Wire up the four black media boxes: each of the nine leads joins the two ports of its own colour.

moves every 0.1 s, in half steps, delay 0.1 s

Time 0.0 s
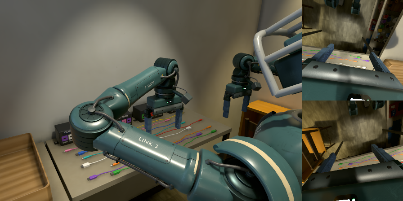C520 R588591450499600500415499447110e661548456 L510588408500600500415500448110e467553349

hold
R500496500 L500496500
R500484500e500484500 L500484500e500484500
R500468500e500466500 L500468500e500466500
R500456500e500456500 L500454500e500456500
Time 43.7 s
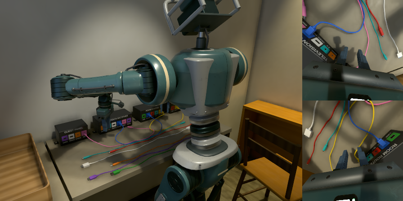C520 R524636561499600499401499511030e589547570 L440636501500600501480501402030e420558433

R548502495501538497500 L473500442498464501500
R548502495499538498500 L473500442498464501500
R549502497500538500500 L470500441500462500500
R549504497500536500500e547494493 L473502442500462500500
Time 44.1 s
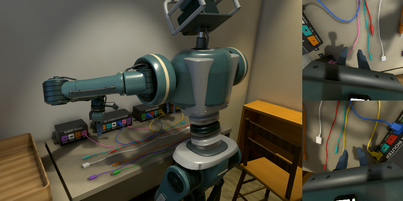C520 R534636560500600499408500539030e599547570 L434636488499600501508501400030e420557419

R548506495500536500500 L473504442500464500500
R548508495500538500500 L473506442500464500500
R550510494499538498500 L473508442499462498500
R548510495499536498500 L474510443499462498500
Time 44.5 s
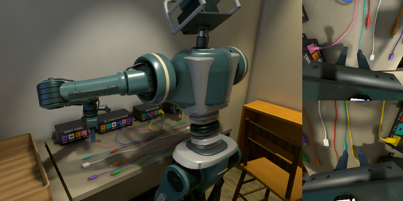C520 R545637559499600499423500563030e609547568 L428637475499600501536501407030e422555406

R546510496500534500500 L473512446500464500500
R540510497500530500500 L476512451500470500500
R524506498500520500500 L487508470500482500500
L495502491
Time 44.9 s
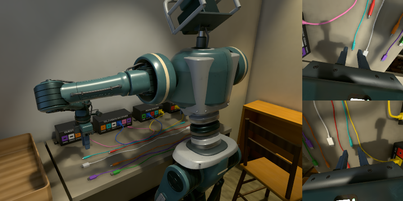C520 R554639558500600499440501580030e619549565 L423639464500600501558501418030e426553396

hold
L500500500498500501500
hold
L501500502
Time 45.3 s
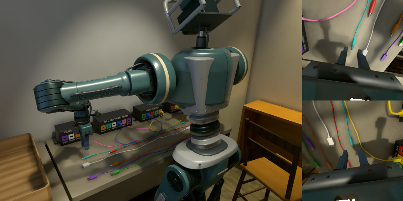C520 R554639558499600499441500581030e620549564 L423639464500600500559500419030e426553395

R499500498500500500494 L501504502500500500493
R490506490 L502522499
R481514483 L502540496
R486524487 L501548497
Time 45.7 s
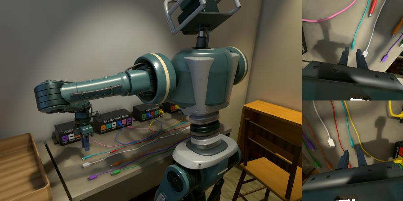C520 R553640557499600499441500581024e619549565 L423641464500600500559500419023e426553396

R494534494 L500544500
R500540500 L501536502
R500540500 L500528500
R500536500 L500522500
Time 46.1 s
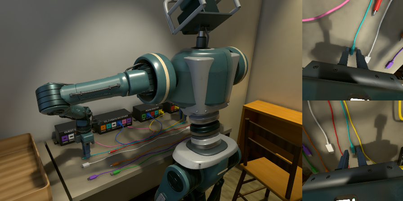C520 R552648556500600499441501581024e614552566 L423651464500600500559500419023e425556399

R500528500e499526498 L500516500
R500522500e499522498 L500510500
R500516500
hold
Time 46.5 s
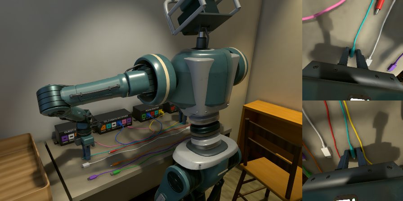C520 R552653556500600499441501581024e613557566 L423654464500600500559500419023e424558400

hold
R500504500500498500500
R500504500500498500476 L500504500500500500477
hold
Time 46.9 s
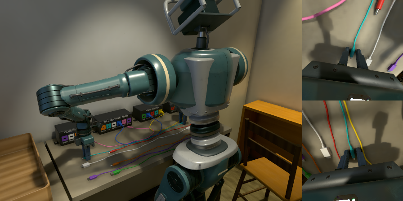C520 R552654556499600499441500581024e613557566 L423654464500600500559500419023e424558400

hold
hold
hold
hold
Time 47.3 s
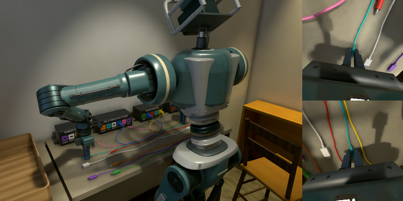C520 R551654556499600500441500580009e613557566 L423654464500600500559500419009e424558400

hold
hold
R500486500 L498480504500506500500
R499468503499494498500 L495454507500512500500
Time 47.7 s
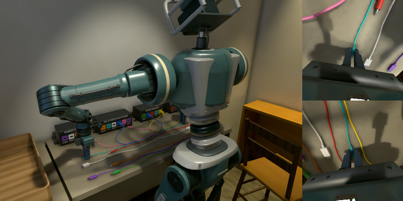C520 R552654556500600499441500580009e613557566 L423654464500600500558500419009e424558400

R496456505500480500500 L494442510500522500500
R496456505500468500500 L497442511500532500500
R494460506500464500500 L502448520500538500500
R491460505500462500500 L508456530500538500500e493490516
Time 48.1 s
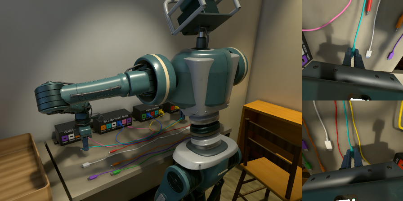C520 R551645557500600499428500569009e615554566 L422641466500600501542501409009e425555397

R485462506500462500500 L516466539500538500500
R479468508500462500500 L521476544500536500500
R470472508500462500500 L524484549500536500500
R466478508499462498500 L526492552500536500500
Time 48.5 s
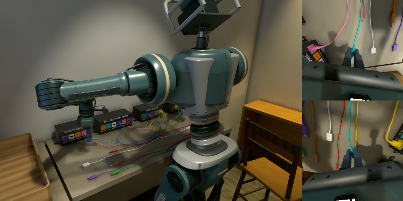C520 R547637558499600499411500546009e614549566 L426634475500600501514501401009e423554402

R462486510500462500500e459486510 L528498553500538500500
R462492510500464500500 L526500549500536500500
R459494510500462500500 L526500549500536500500
R458496508500462500500 L527502551500536500500e493500560
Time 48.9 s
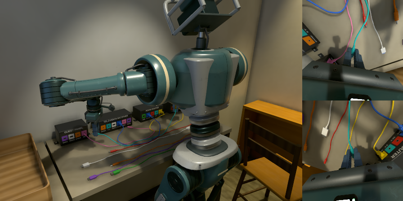C520 R539634560500600499402500518009e606547568 L432634486499600500486500401009e421556413

R458502508498462501500 L527502551500536500500
R459504510499462503500 L527502551502536499500
R459504510501462502500 L526502549502538499500
R461504509500464500500 L526502549500536500500
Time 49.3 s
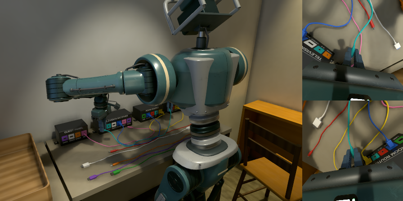C520 R530634562499600499401499489009e598547570 L438634497500600501460501409009e419556426

R461506509500462500500 L527504551500536500500
R460508511500462500500 L526504552500536500500
R464512514500462500500 L523506551500536500500
R468516516501464502500 L520510551500538500500
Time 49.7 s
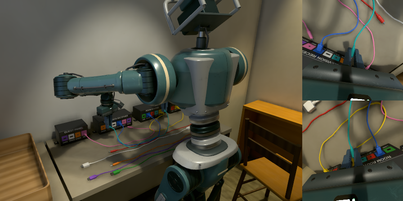C520 R521636564500600499408500462009e589548570 L443635508500600500436500423009e420558438

R475524517501468502500 L511522547500536500500
R482530517500476500500 L499530542503532501500
R489534513500488500500 L493536527503520501500
R495530507 L492538514
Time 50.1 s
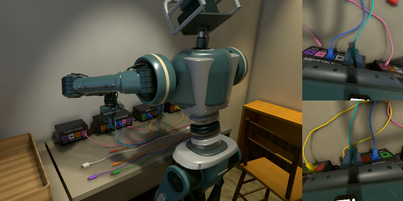C520 R516642568500600499418499443009e583552570 L445640518500600501419501442009e423561449

R499518503 L497524506500500500500
L498508501
hold
R500500500500498500500
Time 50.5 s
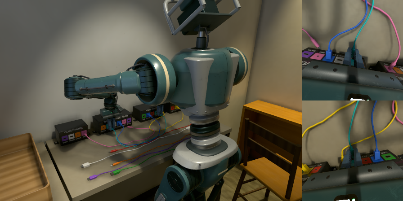C520 R516645569500600499418499443009e582555569 L444644519500600501418500443009e424563451

hold
hold
R495500507 L495500507
R489500513 L490500515
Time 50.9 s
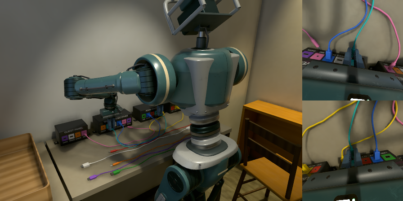C520 R516645569500600499419499442009e582555569 L444644519500600501418500443009e424563451

R489500513 L488500516
R493500511 L491500512
R494500510 L494500510
R493500511 L494500510
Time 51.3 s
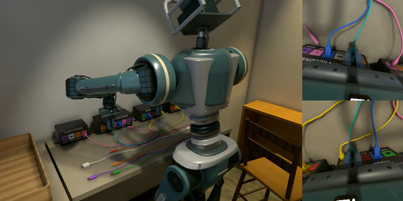C520 R514645572500600499419499442009e580555569 L442644522500600501418500443009e425563453

R490500515504500502500 L490500515501500502500
R486500520505502504500 L488500519505500504500
R481500527507502505500 L484502523507500505500
R479500531508500507500 L479502528507500505500
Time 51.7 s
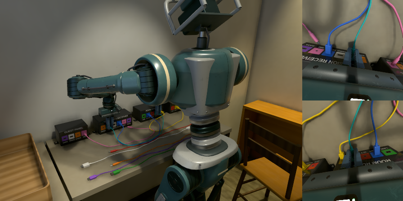C520 R513645572500600499418499442009e579556569 L441644524499600501418500443009e426564454

R481500527 L483502526506500503500
hold
hold
R491500512502500503500 L493500511503500501500
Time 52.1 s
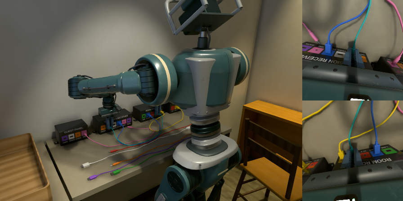C520 R513645573499600500418500442009e578556569 L441644524499600501418500443009e426564455

R500500500498500501511e501490502 L500500500499500498511
R502500499499500498500e503490501 L502500499
Re500498500 L502500496
hold
